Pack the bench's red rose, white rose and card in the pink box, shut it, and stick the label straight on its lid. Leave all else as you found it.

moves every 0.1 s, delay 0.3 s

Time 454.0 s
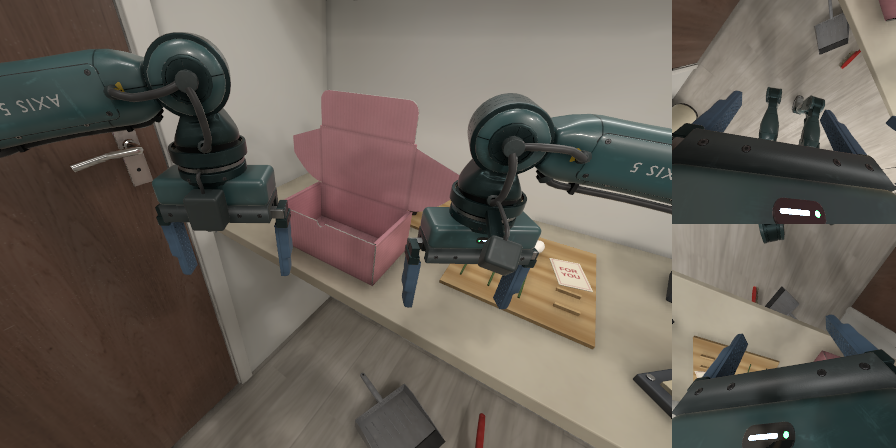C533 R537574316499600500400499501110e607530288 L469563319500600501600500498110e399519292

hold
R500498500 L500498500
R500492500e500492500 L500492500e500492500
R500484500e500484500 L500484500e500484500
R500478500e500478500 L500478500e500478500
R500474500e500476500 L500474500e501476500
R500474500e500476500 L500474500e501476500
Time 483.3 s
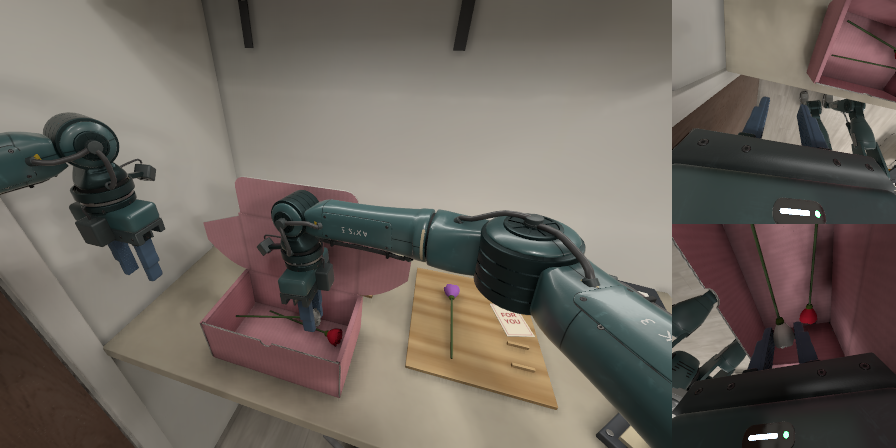C533 R488615338508599486530511595028e548552307 L420583339500600500596500471040e380535276

R500517498
hold
hold
hold
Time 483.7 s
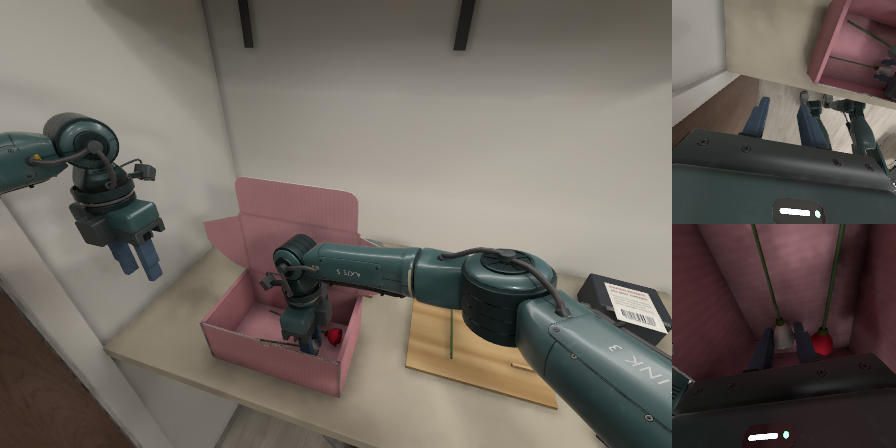C533 R487633335508599486529511595029e545561305 L420583339500600500596500471040e380535276

hold
R502477502
R505454503500500500537
R511445500500496500500
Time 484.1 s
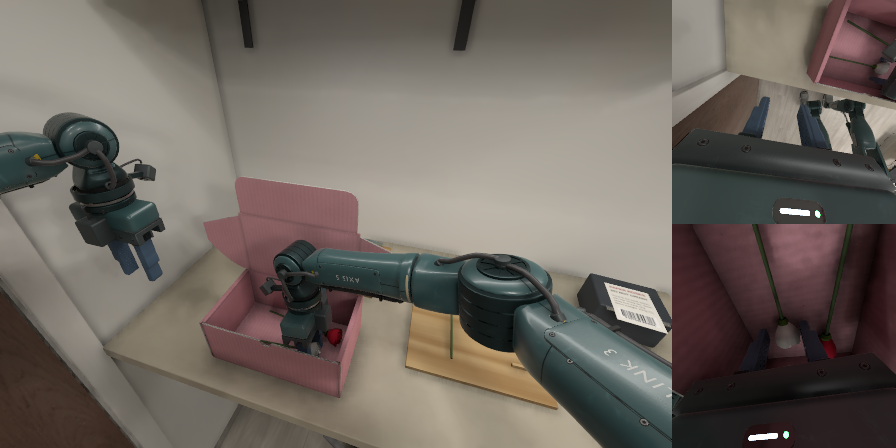C533 R487634335509599486529511595043e545562305 L420583339500600500596500471040e380535276

R519449496500490501500
R528454492500483502500
R536460489500478502500
R542468487499475502500
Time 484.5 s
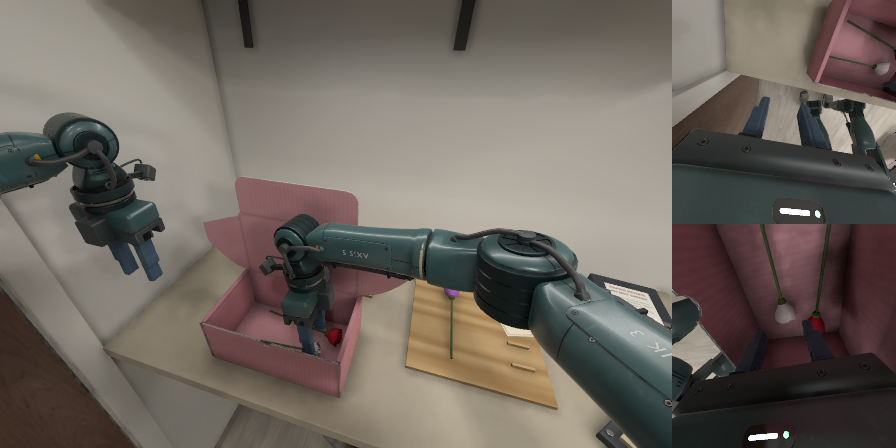C533 R489619336509599487527511596055e550553307 L420583339500600500596500471040e380535276

R547473487499474502500
R550480488499475502500
R552484490499475503500
R555489492499474503500
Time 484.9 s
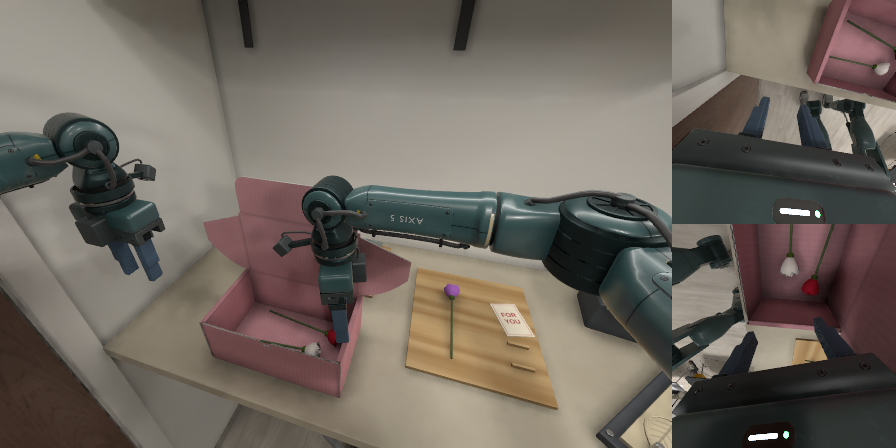C533 R501603332509599490502510599080e568543307 L420583339500600500596500471040e380535276

R555494494499475502500
R556498497500475502500
R555501500500475502500
R555504504499474502500
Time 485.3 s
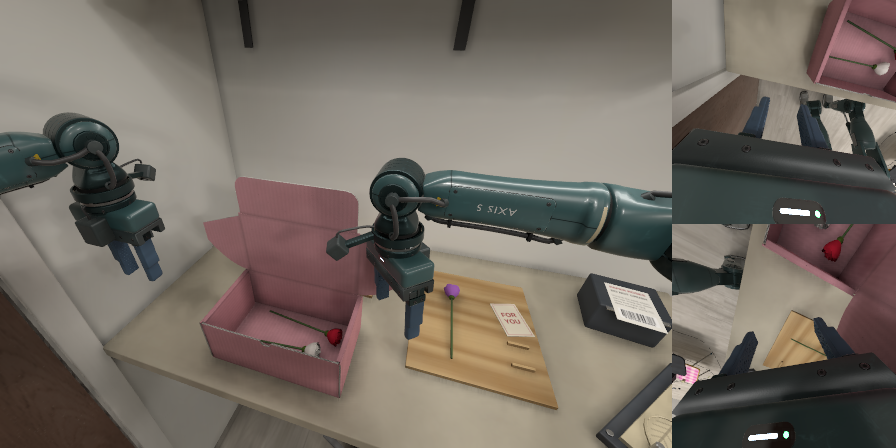C533 R526594328508599494461509591080e590540301 L420583339500600500596500471040e380535276

R555507508499474502500
R553511512500475502500e527504473
R551514516500475502500e521504476
R549517520500474502500e515504482
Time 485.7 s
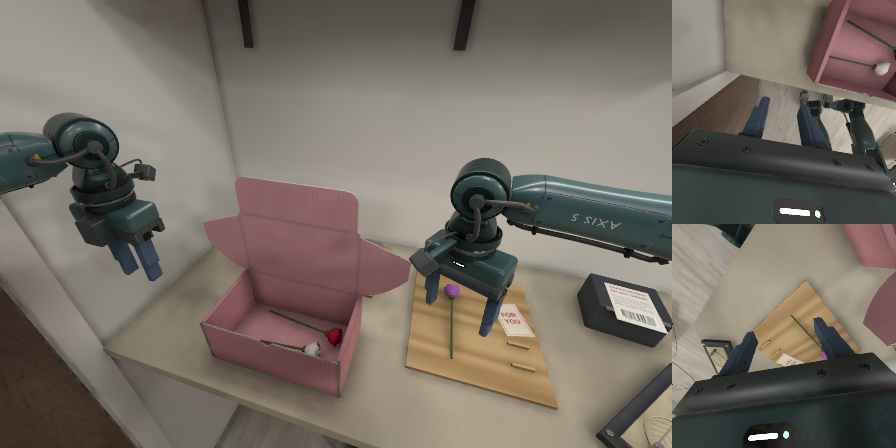C533 R546594328507600497433507574080e609541288 L420583339500600500596500471040e380535276

R547519525500474502500
R543520529500474502500 L500499501
R539523531500475502500
R535525535501480502500
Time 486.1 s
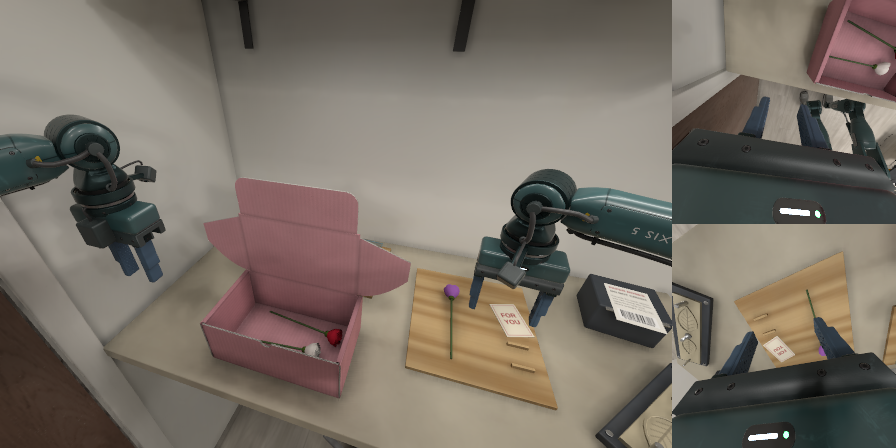C533 R571600335504600499409504540080e619544278 L420584339500600500596500471040e379535276

R531526538501486501500
R525529539
R519530536
R510521522
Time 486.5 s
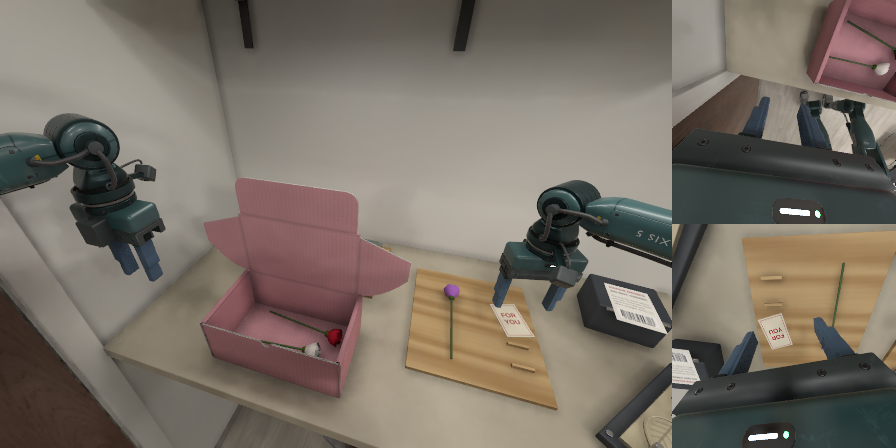C533 R588610348500600499400500508080e618547279 L420583339500600500596500471040e380535276

R502508508501499500500
hold
hold
hold
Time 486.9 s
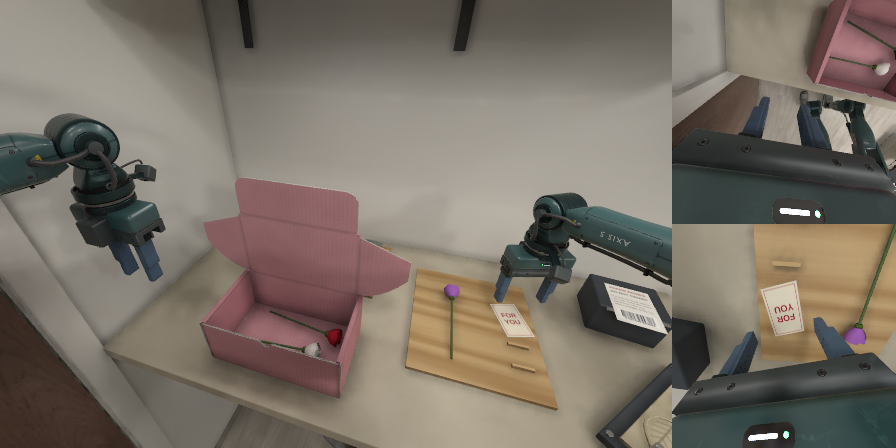C533 R597621361500600499400500502080e608553288 L420584339500600500596500471040e380535276

hold
R499518496500500500497
R499535493500500500496
R499538493
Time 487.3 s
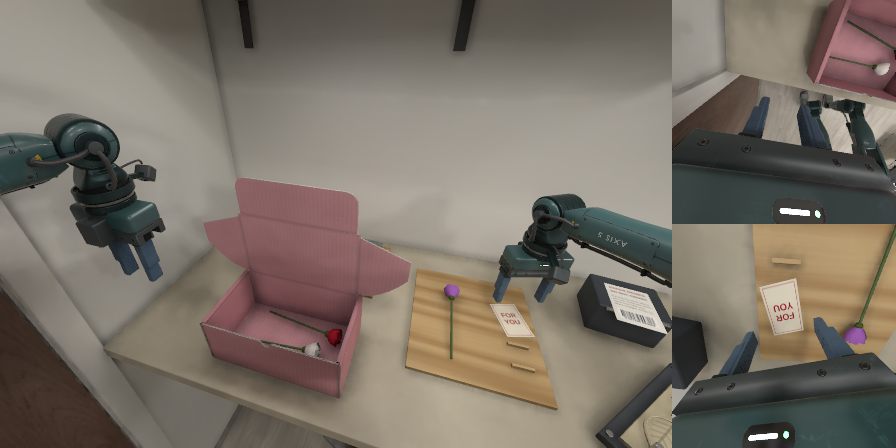C533 R597621362500600500400500501080e608553288 L420583339500600500596500471040e380535276

R499527497
R499515498
R500505500
hold
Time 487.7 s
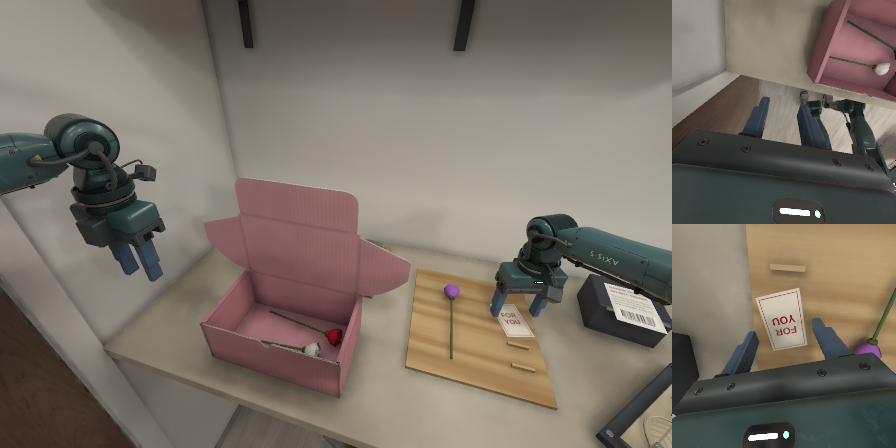C533 R596632360500600500400500501076e608558288 L420583339500600500596500471040e379535276

hold
R500502500
R500501500499500499497
hold
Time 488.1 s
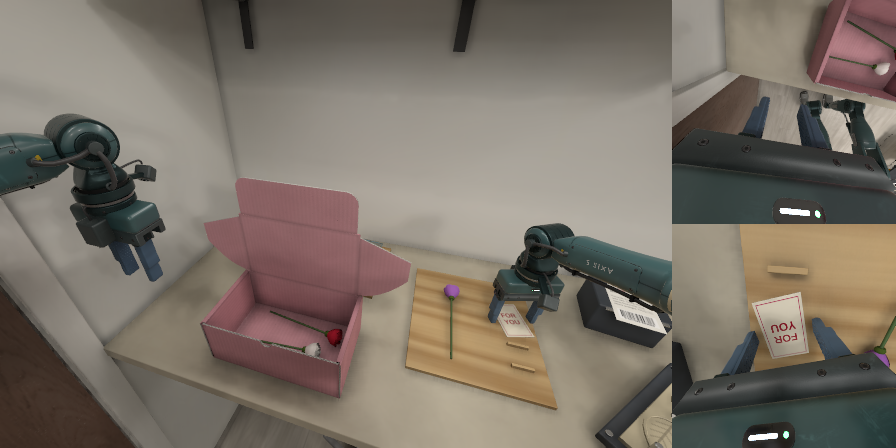C533 R596635360499600500400499501076e608559288 L420584339500600500596500471040e380535277

R500500500500500499500
R501501500500500499497
hold
R501501500500501499497
hold
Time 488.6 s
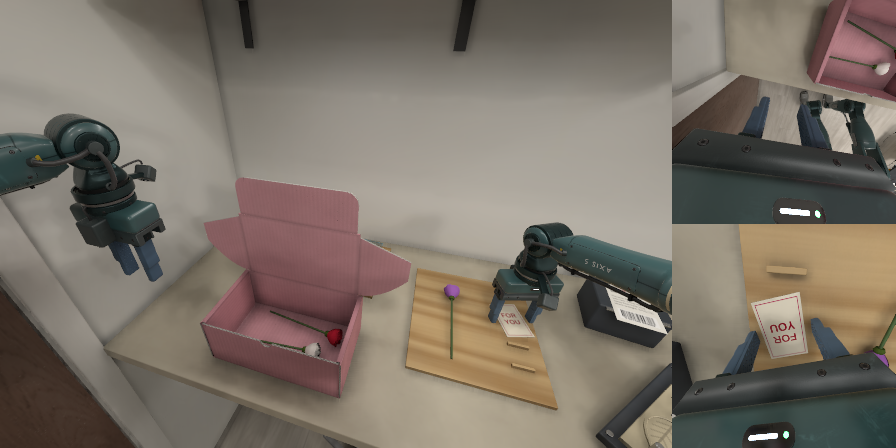C533 R596635360499600500400499501073e607559288 L420584339500600500596500471040e380535277

R502501500500500500497
hold
R502501500500500499497
hold
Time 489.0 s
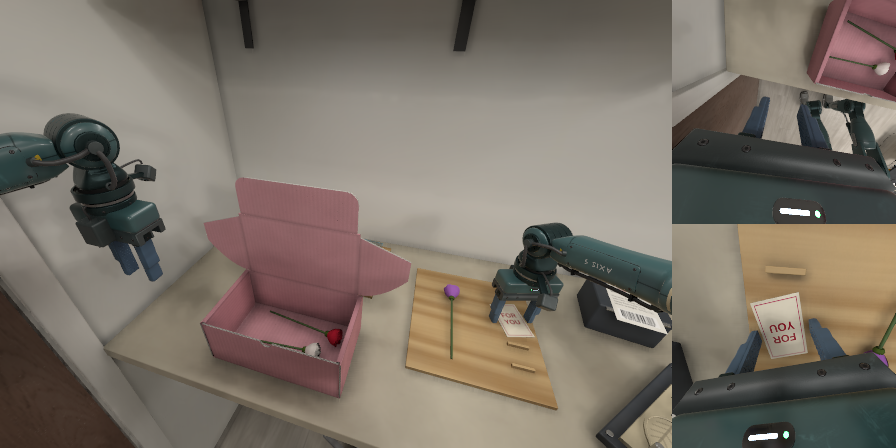C533 R596635360500600500400500501067e607559288 L420583339500600500596500471040e380535277

R501501500500501499497
hold
R501501500500500500497
hold
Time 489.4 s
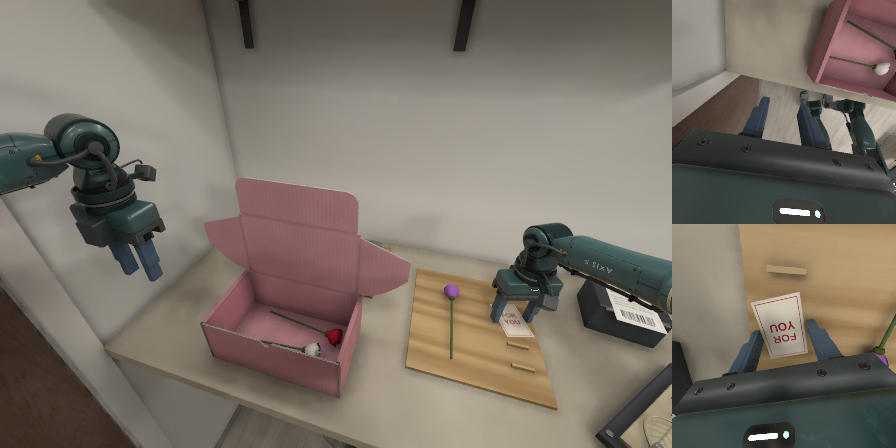C533 R596635360500600500400500500062e607559288 L420583339500600500596500471040e380535277

R501501500500500499497
R501498499
R499487499
R495474498
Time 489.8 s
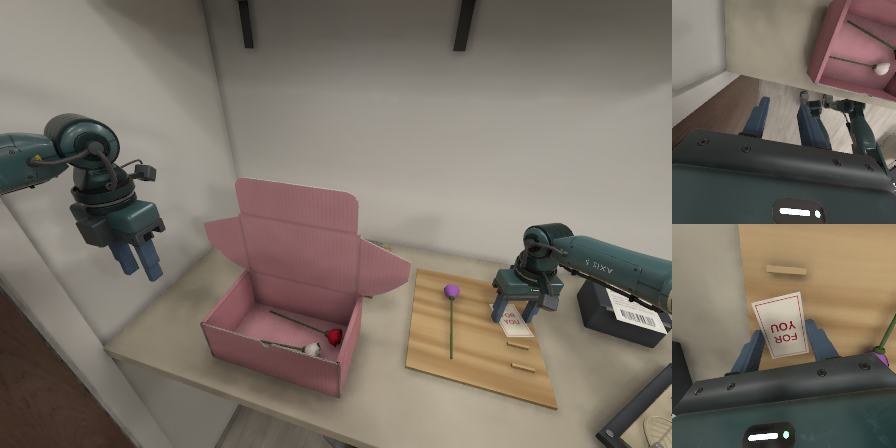C533 R596635360499600500400499501058e607559288 L420583339500600500596500471040e380535277

R486467494
R481470490
R485482493499500501500
hold
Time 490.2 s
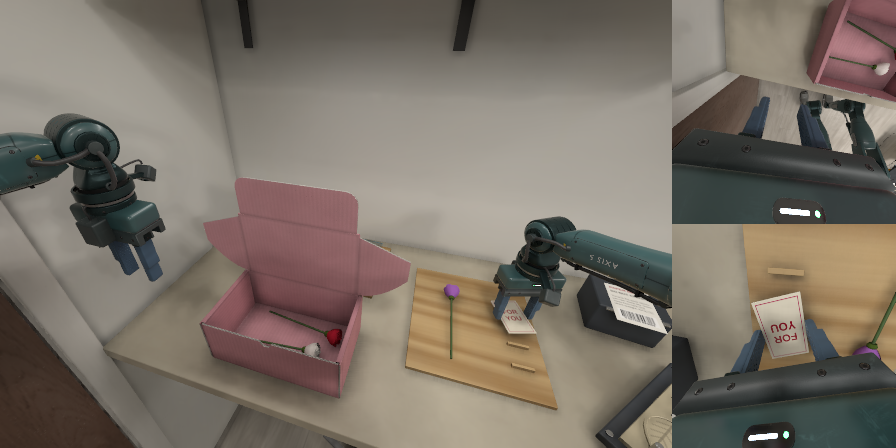C533 R595630359500600500400500501058e609557287 L420583339500600500596500471040e380535276

R499500500
R500500500500500500500
hold
R498498498
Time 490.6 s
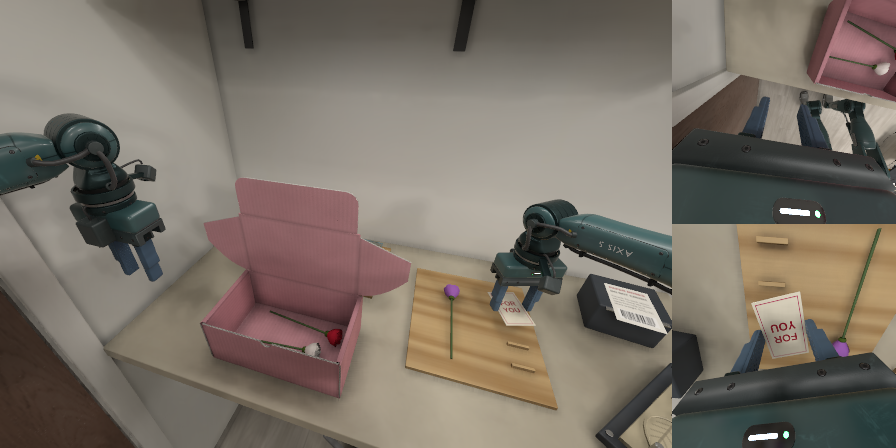C533 R590621356500600500400500501058e612553285 L420583339500600500596500471040e380535277

R485490486500501500500
R471480474501502501500
R461478468501503501500e513488487
R457480468501504501500e508489492
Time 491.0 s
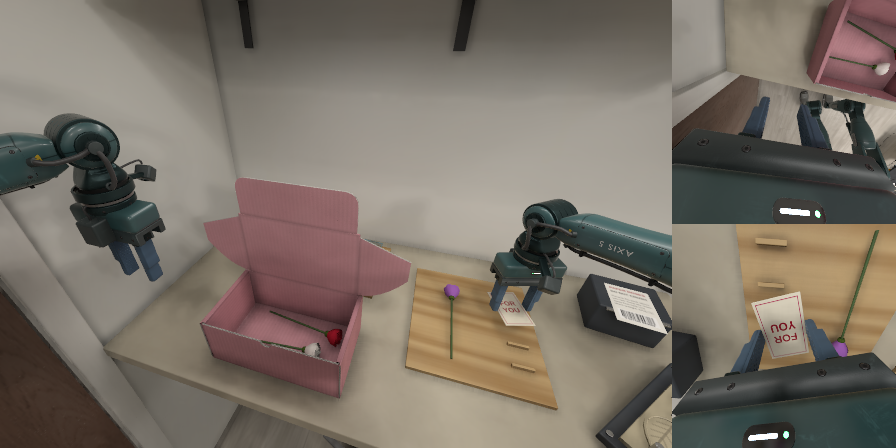C533 R589621355500600500400500501058e612553285 L420583339500600500596500471040e380535276

R454484471500504501500e503493497
R451485474500504502500e497495504
R448486478500504502500
R448487482501503502500
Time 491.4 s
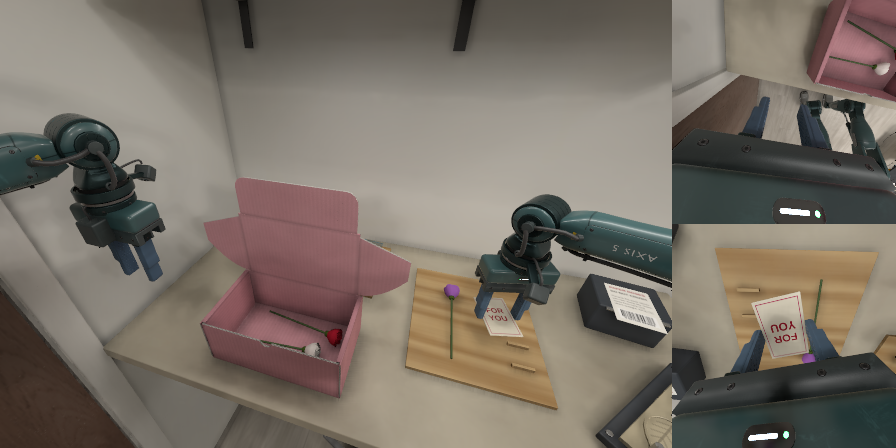C533 R573612342499600502400499506058e617549280 L420583339500600500596500471040e380535276

R446488485501503501500
R446489489501504501500
R443490493501504502500
R444492496501504502500
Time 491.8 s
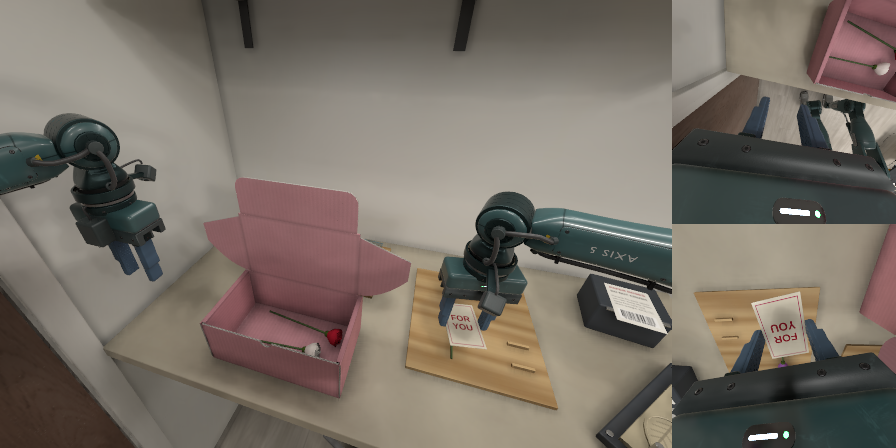C533 R554607334497600503401497510058e613547284 L420583339500600500596500471040e380535276

R444493500501504501500e460494527
R445494503501503501500
R444495506501503502500
R444496510501504502500
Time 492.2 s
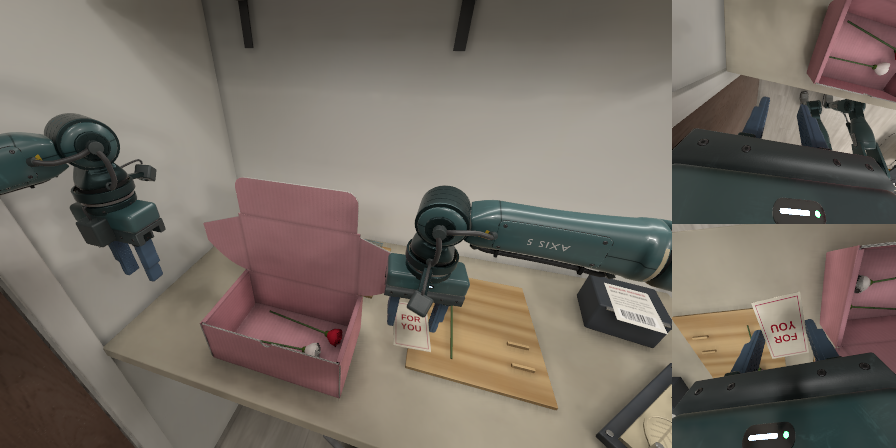C533 R527602330496600505402495517058e601546295 L420583339500600500596500471040e380535277

R444498513501504501500
R445499516502504501500
R447500518502503502500
R447501521502503502500
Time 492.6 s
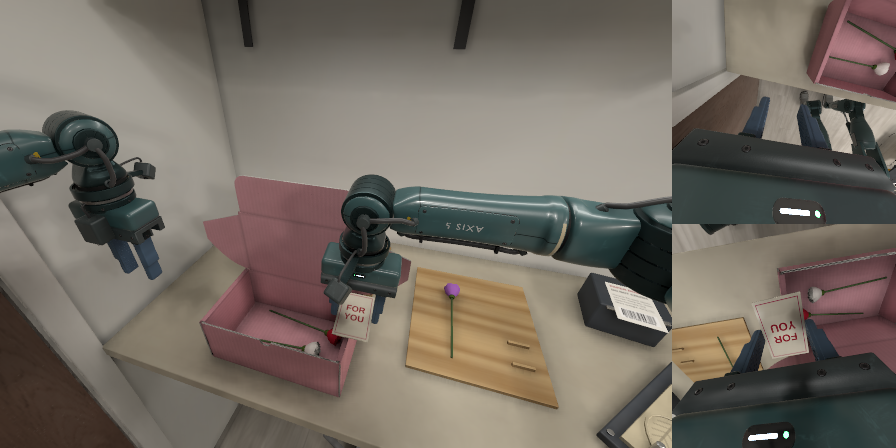C533 R503599333495600506403493522058e581544304 L420583339500600500596500471040e380534277

R449505524502504502500
R455509524502503501500
R474507516
R492503507501501501500
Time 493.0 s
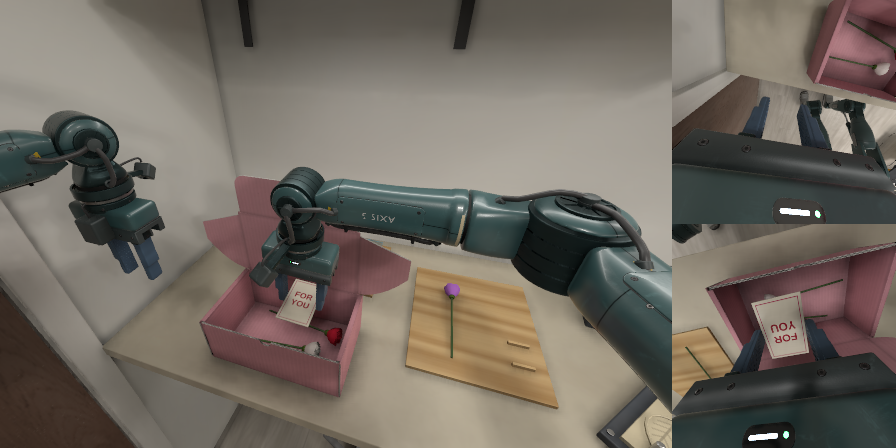C533 R480599340493599508404491527058e557544308 L420583339500600500596500471040e380534277

R501500502
hold
R500504501
R501524502
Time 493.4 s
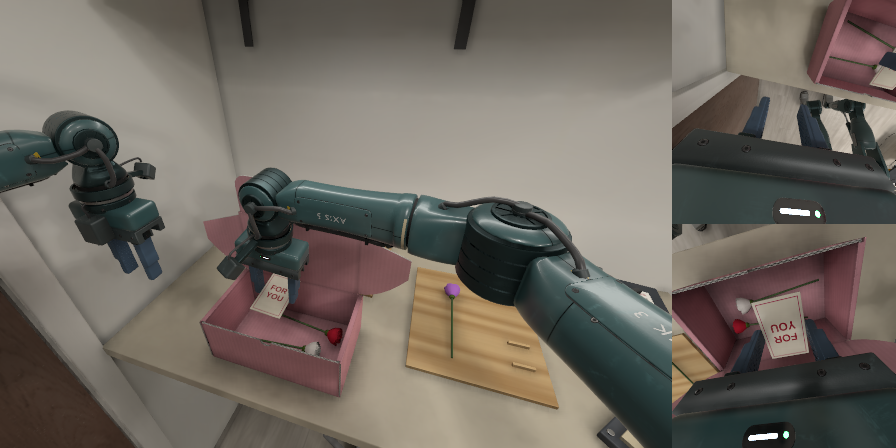C533 R471602345492599509405490530058e542546307 L420583339500600500596500471040e380534277

R502545503
R501553504
R501549503
R501540502
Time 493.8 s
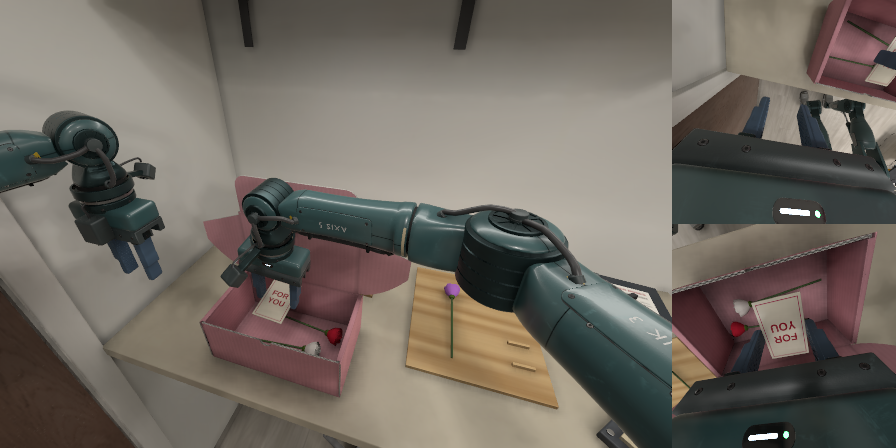C533 R471608346492599509405490530058e542548307 L420583339500600500596500471040e380534277

R501530502501500499511
R500517501
R500505500500499500500
hold
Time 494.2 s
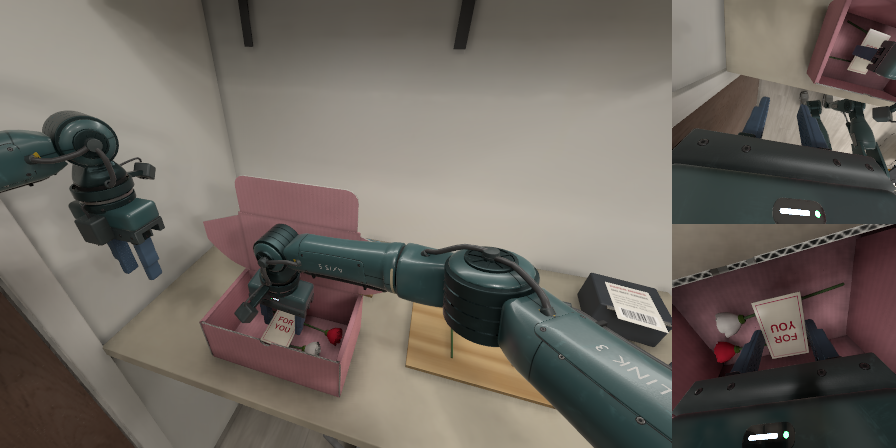C533 R471626347492599509405490530058e540559305 L420583339500600500596500471040e380534277

hold
R500500500
hold
hold
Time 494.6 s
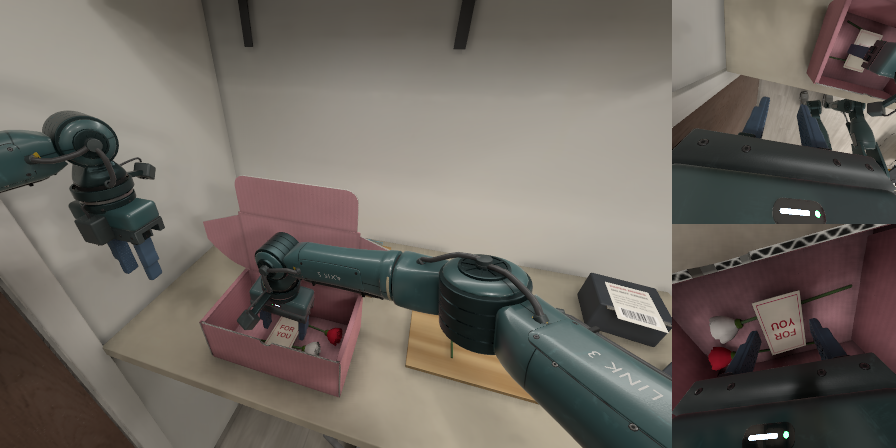C533 R471630347493599509405490529069e539561304 L420583339500600500596500471040e380534277

R502479497
R504458493500502500468
R509453490499511501500
R514462488498520501500 L500498501500498500496
R517469489498525501500 L502492505500490500500
R518472489497526501500 L505485510500480500500
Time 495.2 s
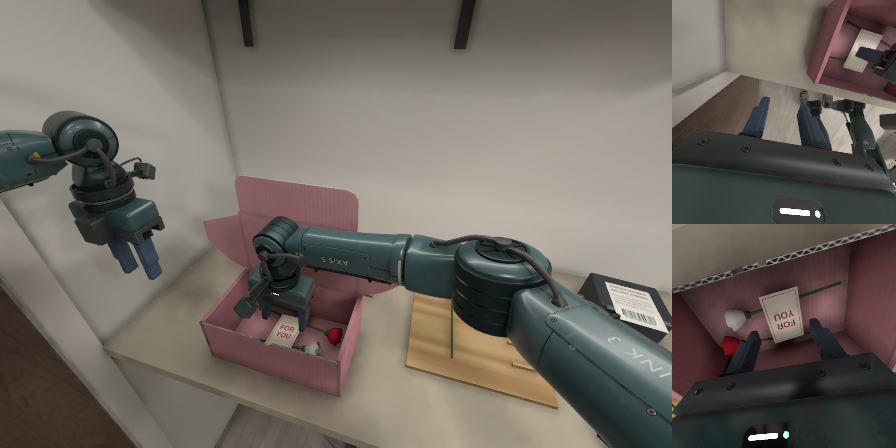C533 R472619345493599510406490532064e542556306 L420583339500600500596500471040e380534277

R520475488497526501500 L507484515499475500500
R521476489497526501500 L507486518499474500500
R523477490497526501500 L507489519500474500500e514491515
R524477490497526501500 L508490519500474500500e515490515
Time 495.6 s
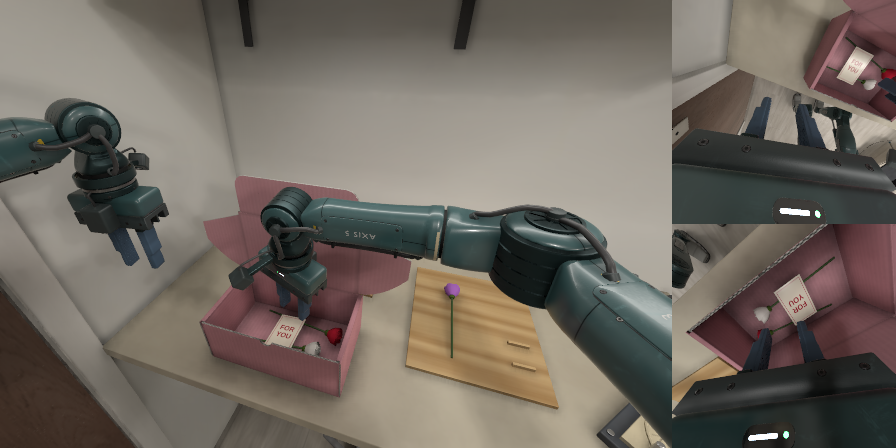C533 R479607341494599509420490560037e552548308 L421579341500600500599500485036e381533278

R524478492498526501500 L509492520500475500500
R525478493497526501500 L509494521500474500500
R526478495497526501500 L509495521500474500500
R527478496497526500500 L509496521499474500500
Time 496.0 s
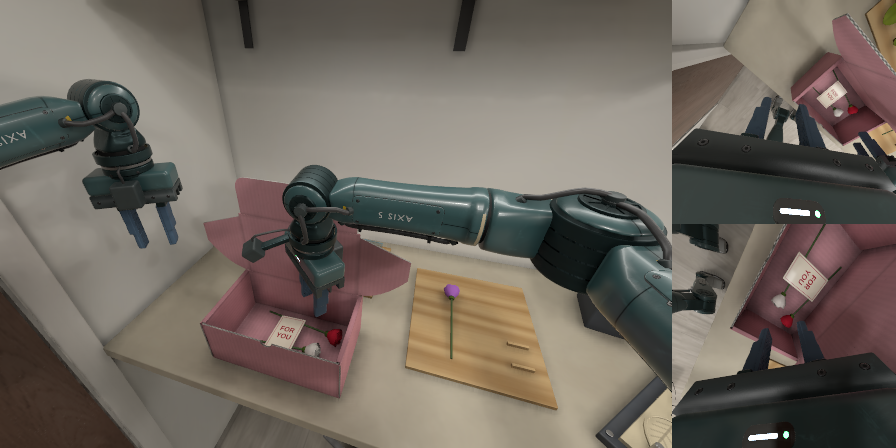C533 R490597336496600507453492588037e563544308 L425575350501600499596499528036e387530285

R528480499497527500500 L510497522499475500500
R527481502498526501500 L510498522500475500500
R527481505498526501500 L510499521500474500500
R527481507497526501500 L510500521500474500500
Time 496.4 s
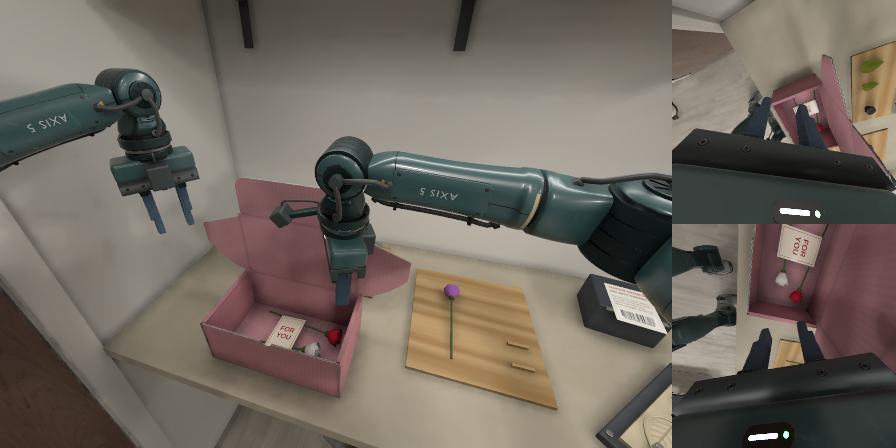C533 R501587334497600505490495599037e573540306 L428572359502600498578500562036e395529292

R527482512497525501500 L510501521500475500500
R527484519498523500500 L510503521500475500500
R525488530499514500500 L511506521500475500500
R521494536 L510508518500476501500
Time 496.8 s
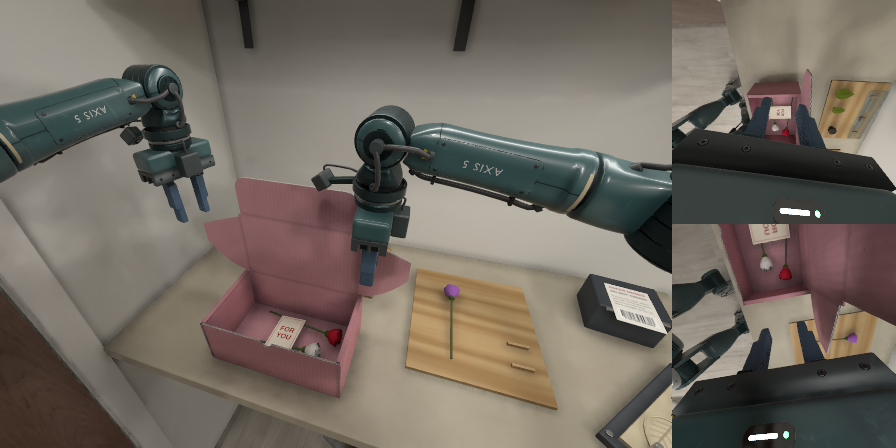C533 R511580336497600503524498597037e582536304 L432572367503600498553500585036e405528299

R513499525 L507506511500485501500
R505500510
hold
L499500500
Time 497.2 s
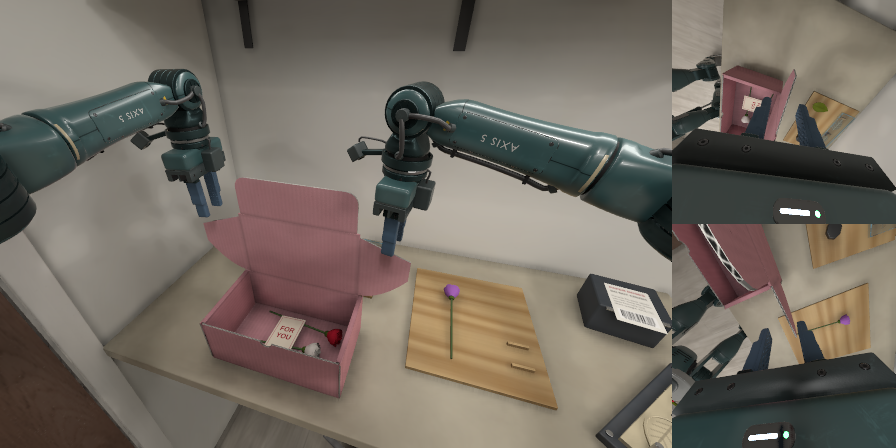C533 R523575349496600501544501590037e583534303 L437575376503600498516501599036e417529304

hold
hold
R499513500500501500492 L500513499500500500492
R498526499500500500488 L501526499500500500488
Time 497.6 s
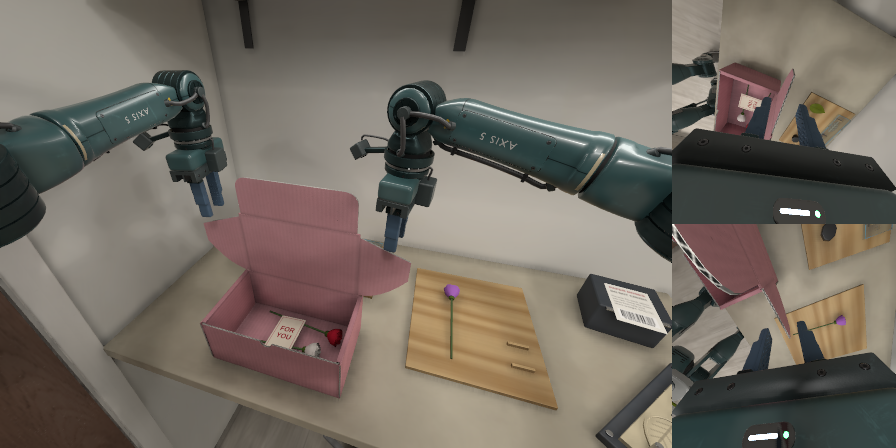C533 R523575350497600501544501590037e583534303 L437575377503600499514501599036e419530305

R499531500 L500531500
R499525500500500500483 L501524500500500500482
R500514500 L500514499
L500504500
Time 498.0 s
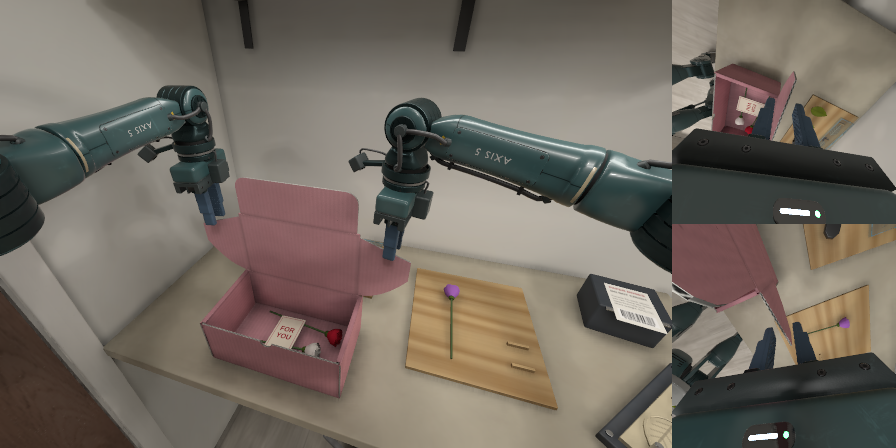C533 R523582350497600501544501590025e583536303 L437582377503600499514501599024e418532305

hold
R500500500500500500497
hold
R500500500500502500505 L500500499500498500500
